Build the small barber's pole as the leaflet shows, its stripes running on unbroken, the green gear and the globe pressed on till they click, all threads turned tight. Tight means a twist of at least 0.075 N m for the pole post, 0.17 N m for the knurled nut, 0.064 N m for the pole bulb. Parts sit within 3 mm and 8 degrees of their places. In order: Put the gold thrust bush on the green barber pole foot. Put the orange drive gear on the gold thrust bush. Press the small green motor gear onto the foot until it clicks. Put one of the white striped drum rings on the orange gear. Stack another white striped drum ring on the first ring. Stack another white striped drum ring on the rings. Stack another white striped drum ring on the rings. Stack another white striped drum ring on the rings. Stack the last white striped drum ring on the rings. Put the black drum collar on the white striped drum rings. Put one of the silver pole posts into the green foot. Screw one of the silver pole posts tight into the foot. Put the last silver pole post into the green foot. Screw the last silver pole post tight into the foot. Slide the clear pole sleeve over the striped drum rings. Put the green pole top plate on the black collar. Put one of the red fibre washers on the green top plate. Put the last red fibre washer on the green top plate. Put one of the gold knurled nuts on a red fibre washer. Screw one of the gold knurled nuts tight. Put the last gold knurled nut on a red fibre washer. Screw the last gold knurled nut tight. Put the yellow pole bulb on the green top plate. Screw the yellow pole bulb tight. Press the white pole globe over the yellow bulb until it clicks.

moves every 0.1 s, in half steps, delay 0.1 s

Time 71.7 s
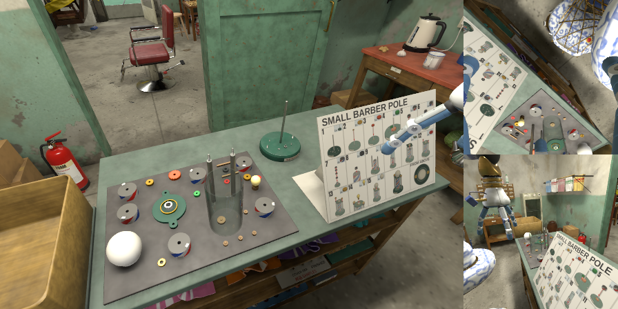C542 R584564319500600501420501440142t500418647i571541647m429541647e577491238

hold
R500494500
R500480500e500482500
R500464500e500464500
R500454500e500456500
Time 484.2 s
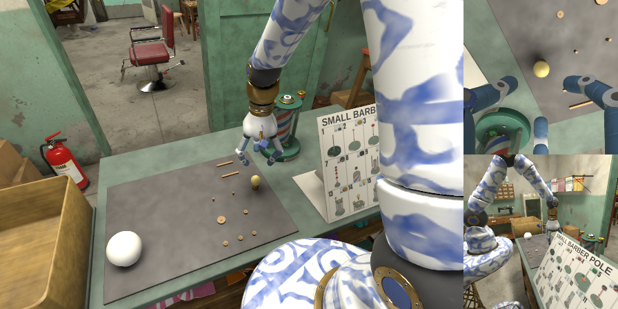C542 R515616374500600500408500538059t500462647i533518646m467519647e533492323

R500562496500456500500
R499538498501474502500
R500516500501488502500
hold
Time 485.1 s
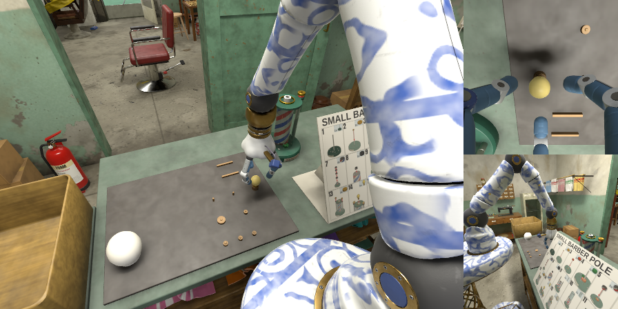C542 R515627374500600500401500516056t500464647i531518646m469518647e533498330

R498536505t500513500i490494500m510494500
R500532500t500506500i490494500m510494500
Rt500506500i496498500m504497500
R500504500i496498500m505497500
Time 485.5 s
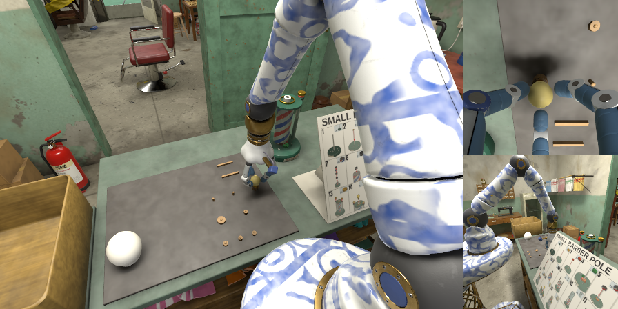C542 R515634374500600500401500516030t500478647i520511647m480511647e532502334

Rt500503499i498499499m502499499
R500500500t500505497i493496497m507496497
Rt500508496i489494495m511494495
Rt500509496i489494495m511494494
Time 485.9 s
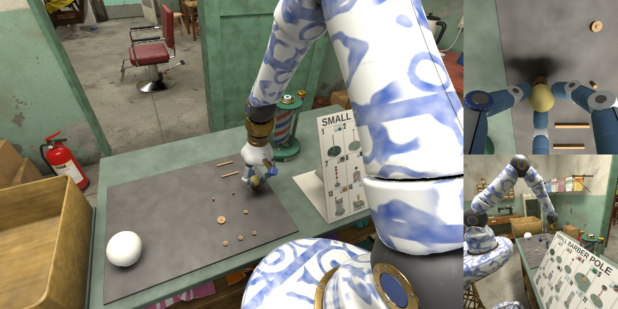C542 R515634374500600500401500516026t500479647i519511646m481511647e531502334

R500492500500498500500
R500472500500492500500t500508497
R501446502500482500500
R505412509500468500500m510495496
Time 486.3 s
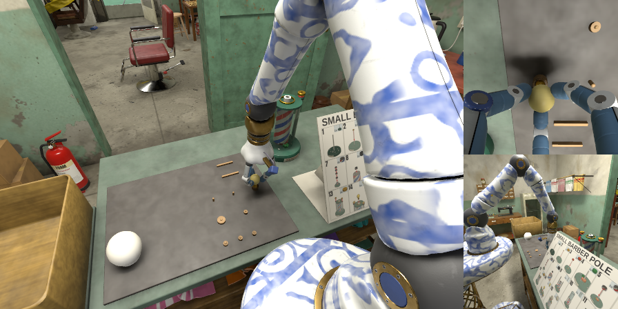C542 R515630374500600500401500512025t500480646i519511646m482510646e533498331

R509386518500456500500
R519378531498450501500
R527380547497446499500
R536394563499444498500
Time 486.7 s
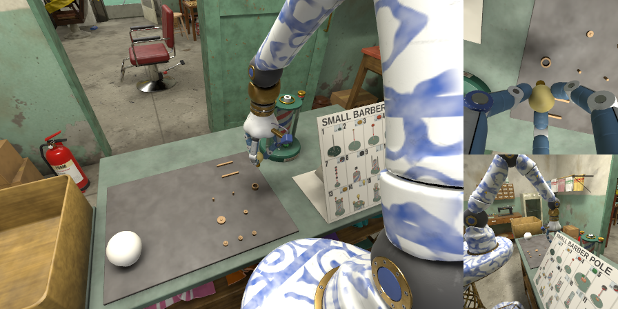C542 R518605380500600500402500479025t500480646i519511646m482511646e542489321

R541406576500444500500
R550416589498444501500
R556428597498444501500
R560438604500444500500
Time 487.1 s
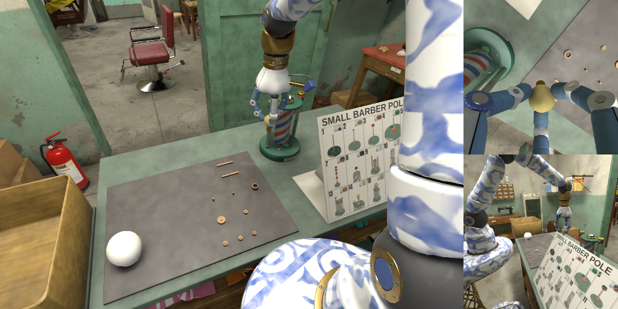C542 R527585396500600500419500441025t500480646i519511646m482511646e549492326

R561444606500446500500
R558450605500446500500
R553466594501448502500
R534502559503460501500
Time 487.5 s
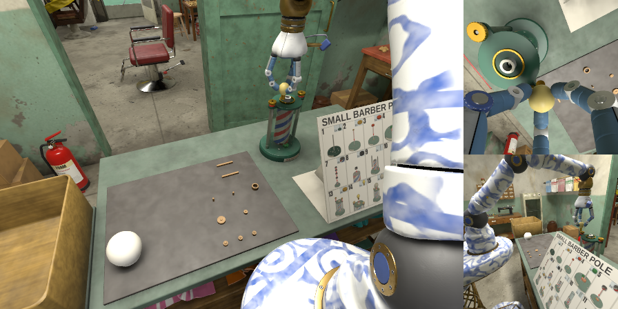C542 R540573418500600499449499414025t500480646i519511646m482511646e553507341

R517526527502474499500
R505522509502486499500
R500512504502494499500
hold
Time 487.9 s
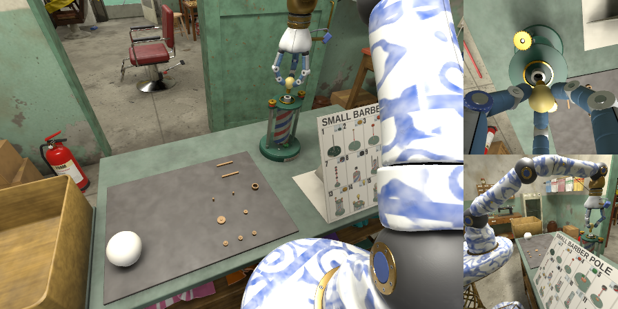C542 R543577424500600500464500407025t500480646i519511646m482511646e554511344

hold
hold
R501500502498500501500
R502502504496500502500
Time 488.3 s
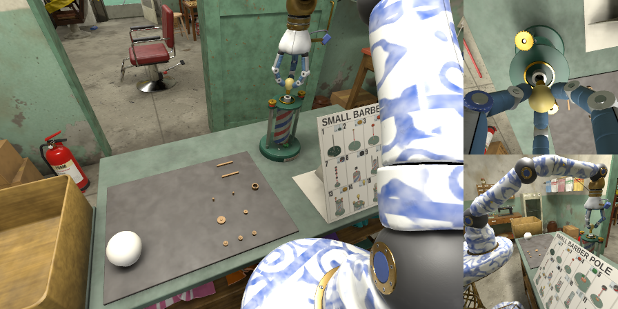C542 R543577424500600500464500407025t500480646i519511646m482511646e554512344

R502506504494500501500
R502508504
R502510504496500500500
R502508504
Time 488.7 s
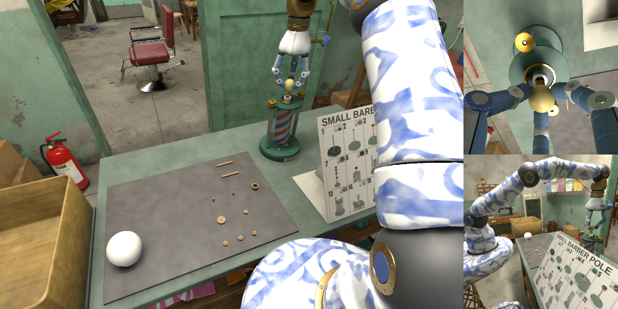C542 R543579425499600496464496407025t500480646i519511646m482511646e553516347

R501508502
R500508500
R502510499
R502510499
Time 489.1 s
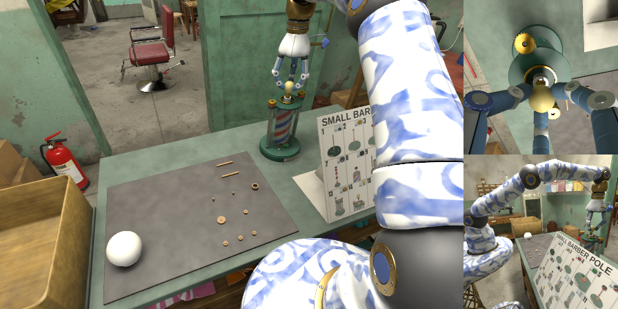C542 R543581425499600496464496407025t500480646i519511646m482511646e554517347

R500508500
Rt500507497i489494494
R500500500
hold
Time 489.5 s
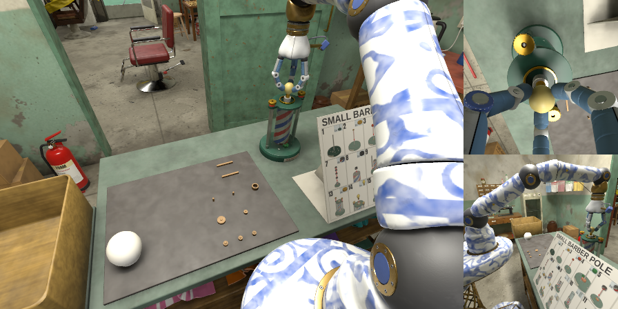C542 R543581425499600496464496407025t500480646i518511646m482511646e554517347

hold
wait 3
R501500502499522498500
R503500501499550498500
R502500499501580497500
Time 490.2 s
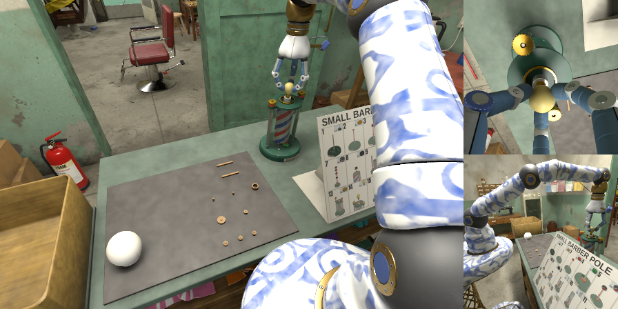C542 R543581425499600496454496411025t500481646i519511646m482511646e553517347

R502500499500602496500
R501500497499614494500
R501500497499614494500
R501500497499616494500
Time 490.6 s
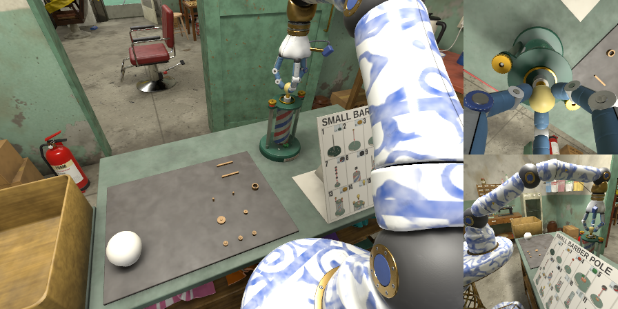C542 R544581425499600496405498468025t500480646i519511646m482511646e551515346

R501500497499616494500
R499500498500616496500
R498500496500616496500
R499500498497616495500i488495495m510494495
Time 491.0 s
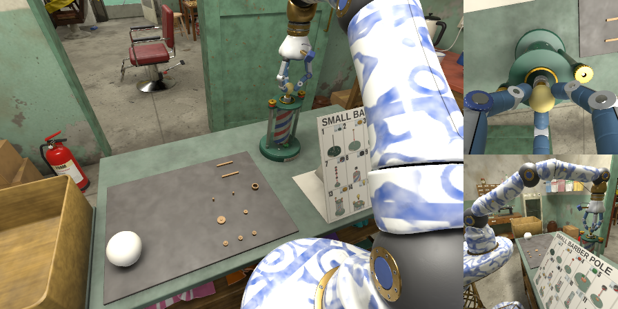C542 R543581425499600497414501551025t500480646i519511646m482511646e548514346

R497500499497614495500
R497500499499614494500
R497500499500616496500
R497500499500616496500
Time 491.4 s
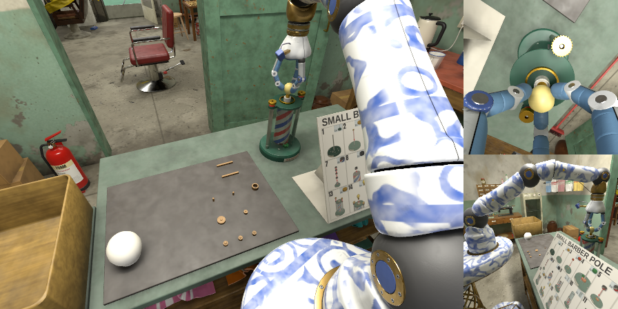C542 R543582425500600496483504598025t500480646i518511646m482511646e544515346

R498500501499614494500
R498500501499614494500
R498500501500614496500
R498500501500614496500
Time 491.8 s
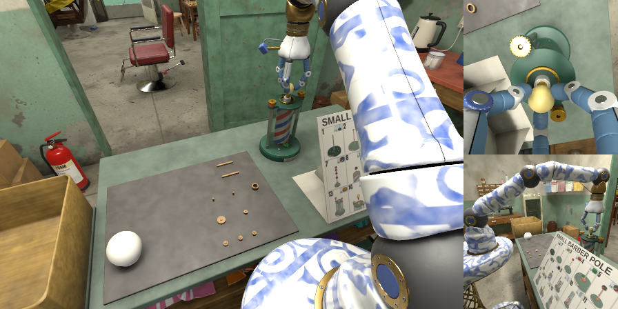C542 R543582425500600496563503577025t500480646i518511645m482511646e541515346

R499500503499616494500
R499500503499616494500
R501498502499614494500
R501498502500616496500i491494496m513495495
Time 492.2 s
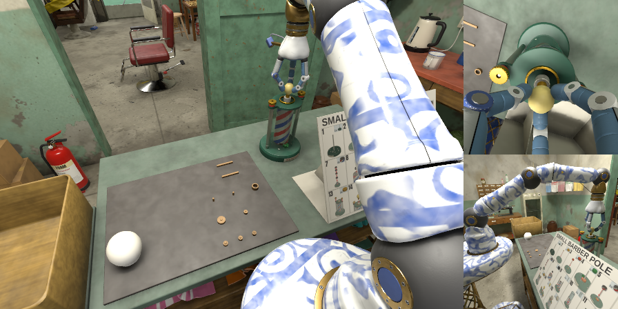C542 R543582425500600496600501502025t500480646i517512645m481511646e538517347

R501500502502616495500
R501498502499614494500
R502498504499616494500
R504500503499616494500
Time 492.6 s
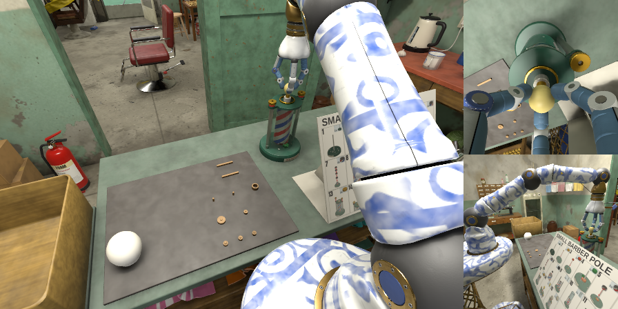C542 R543582425499600495575497433025t500481646i518511646m482511647e536518347

R503498501500608496500
R503498501501568497500
R503498501501524497500t500505498i489494495m512493494
hold
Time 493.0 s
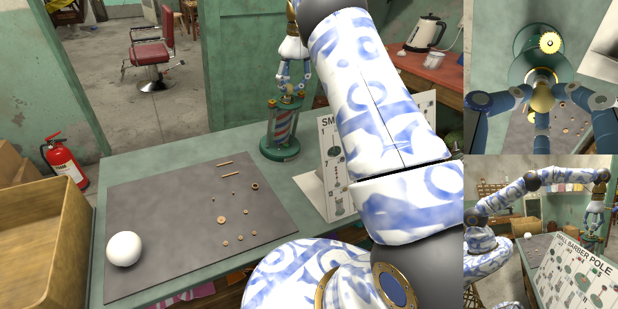C542 R543582425499600496511496401025t500481646i518512646m482512647e534519347

R503498501500500500500
Rt500504498i491496496m509494495
R502498499500496500500t500501500i497498499m503498499
R500498500500492500500t500499500i501500500m500501500
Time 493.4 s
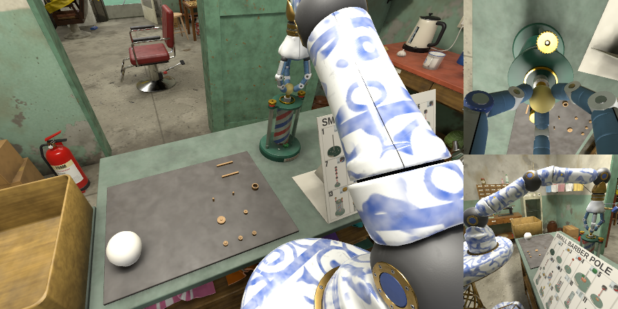C542 R543582425499600496510496401026t500481646i518512646m481512647e534519347

R499498498500488500500t500499500i502500500m499501500
R499500498500480500500t500498500i502501500m499501500
R499500498499444503500t500498500i502501500m498501500
R502500499500406504500t500497500i503502500m498502500
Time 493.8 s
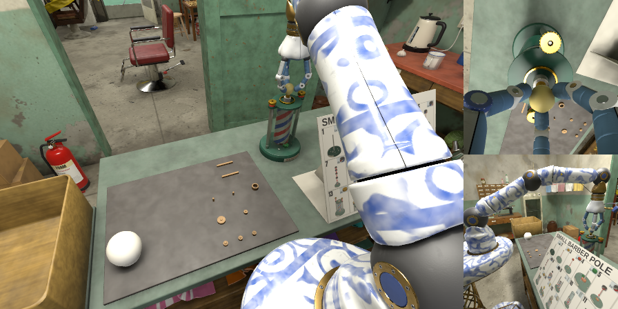C542 R543582425500600496524496403030t500479646i520513646m480513647e535519347

R500500500501388506500i501501500
R499500498500388504500t500497500i501500500m499501500
R499500498500386504500m499499500
R500500500500386504500t500498500
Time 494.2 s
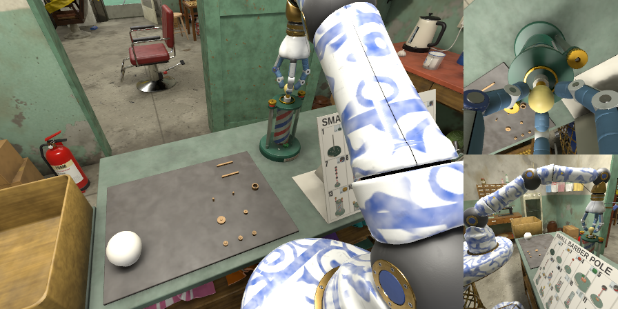C542 R543582425500600496587498451035t500476646i522514646m478515647e537517347

R502500499501386506500
R502500499499386507500
R501498497500386504500i501500500
R500500500500386504500
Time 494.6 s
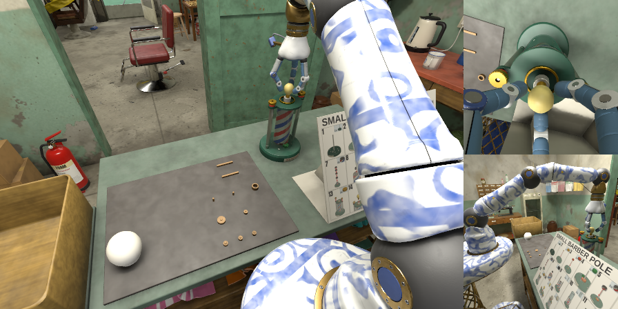C542 R543582425500600496594502534036t500474646i522514646m477513647e540516346

R499500498501386506500
R500500500501386506500
R500500500500386504500
R500500500500386504500
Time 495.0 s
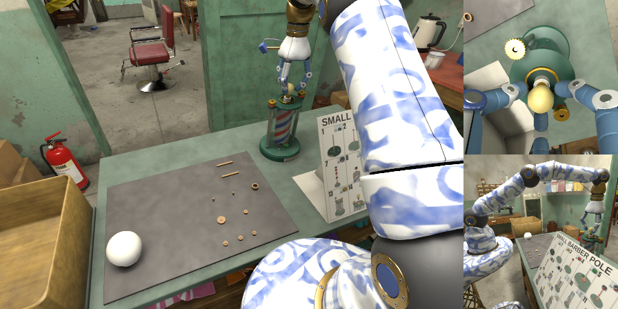C542 R543582425499600497536503593036t500474646i523514647m477513647e543515346

R500500500498386505500
R502498499498386505500
R500500500501386506500
R500500500501386506500
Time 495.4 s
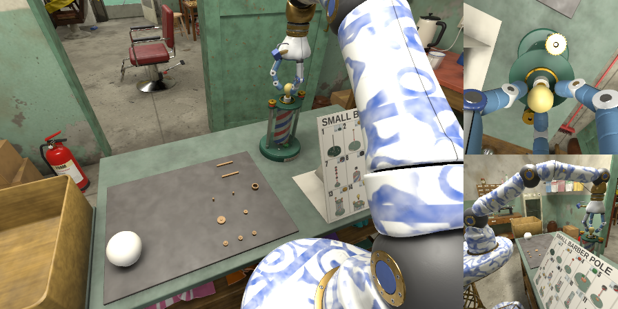C542 R543582425499600496453503588036t500474646i523514647m477513647e547515346

R500500500500386504500
R500500500500386504500
R500500500501386506500
R500500500499386507500
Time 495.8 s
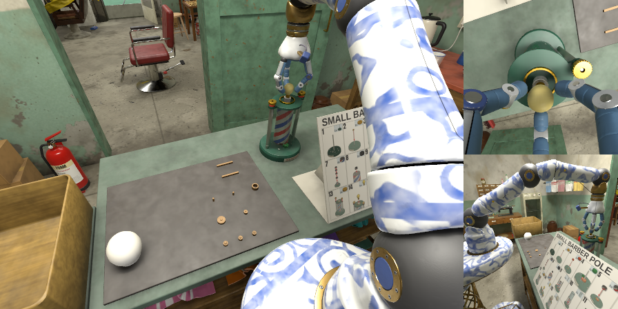C542 R543582425499600496403500523036t500474646i523514647m477513647e550515346

R500500500500386504500
R500500500500384504500
R500498500501384506500
R500500500501386506500
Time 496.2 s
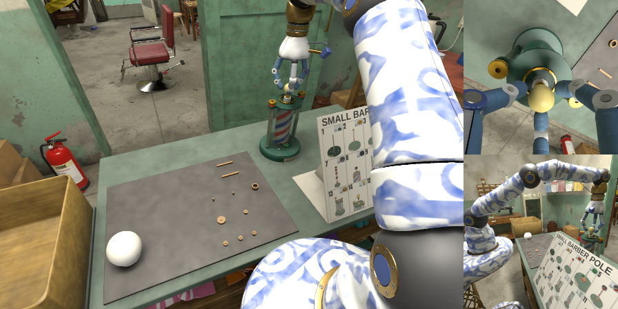C542 R543582425499600495419497441036t500474646i523514647m477513647e553517347

R498500501501386506500
R500500500500396504500
R500500500501434502500
R500500500501476502500
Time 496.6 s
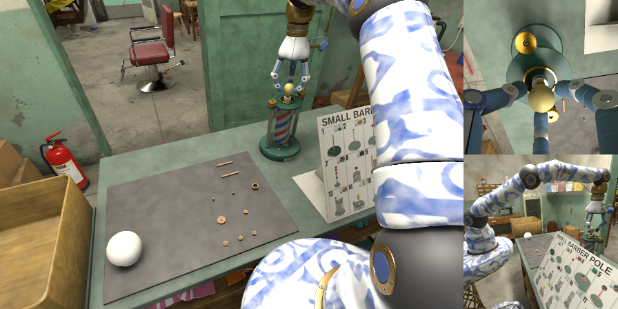C542 R543582425499600495484495401036t500474646i523514647m477513647e554517347

R500498500500496500500
hold
hold
R500500500500506500500t500502500i498498500m503498499
